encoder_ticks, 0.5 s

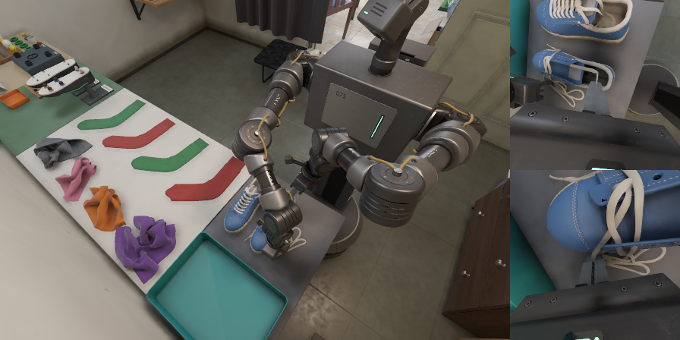R joints 91 -9 -115 65 -67 11 71, 554 14 26, 0 0 -100, -100 -9 0, 2. L joints 105 -6 -103 127 -70 -18 134, 372 -47 140, 27 -24 -93, -96 -7 -26, 0. Torso joints 718. Base. Camera 767 147 920, -41 -39 -83, -65 76 -4
3078,1951,735,2787,1285,2173,2852,2,3240,1979,873,3495,1256,1840,3574,0,718,0,0,2048

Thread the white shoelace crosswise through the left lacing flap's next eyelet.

3101,1932,710,2674,1275,2249,2765,0,3240,1979,873,3496,1256,1840,3574,0,718,0,0,2048
